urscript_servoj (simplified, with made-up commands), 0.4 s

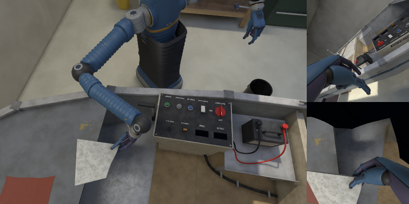R joints 107 72 -92 89 55 -108 -82, 675 -813 143, -4 -97 -26, -6 26 -96, 2, tips 16 34 144, 23 52 143, 6 51 142, -11 52 137. L joints 118 56 -80 123 80 -72 47, 640 163 281, 16 -7 -98, -89 41 -18, 24, tips 16 -14 144, 15 -72 142, 6 -34 81, -9 -32 70. Torso joints 239. Camera 919 -710 1022, -34 23 -91, 59 81 -2
right: servoj([1.8596, 1.2608, -1.6088, 1.5450, 0.9637, -1.8881, -1.4291])
right: rq_move(250)
right: set_thumb([0.016, 0.034, 0.144])
right: set_index([0.023, 0.052, 0.143])
right: set_middle([0.006, 0.051, 0.142])
right: set_ring([-0.011, 0.052, 0.137])
left: servoj([2.0568, 0.9778, -1.4004, 2.1470, 1.3946, -1.2539, 0.8246])
left: rq_move(202)
left: set_thumb([0.016, -0.014, 0.144])
left: set_index([0.015, -0.072, 0.142])
left: set_middle([0.006, -0.034, 0.081])
left: set_ring([-0.009, -0.032, 0.070])
set_torso([0.239])

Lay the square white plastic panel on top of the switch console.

right: servoj([1.8786, 1.1603, -1.5964, 1.5706, 0.9708, -1.8884, -1.4810])
right: rq_move(255)
right: set_thumb([0.017, 0.055, 0.141])
right: set_index([0.020, 0.036, 0.135])
right: set_middle([0.006, 0.043, 0.138])
right: set_ring([-0.010, 0.051, 0.136])
left: servoj([2.0663, 0.9749, -1.3972, 2.1435, 1.4015, -1.2595, 0.8230])
left: rq_move(200)
left: set_thumb([0.015, -0.011, 0.144])
left: set_ring([-0.009, -0.031, 0.070])
set_torso([0.235])
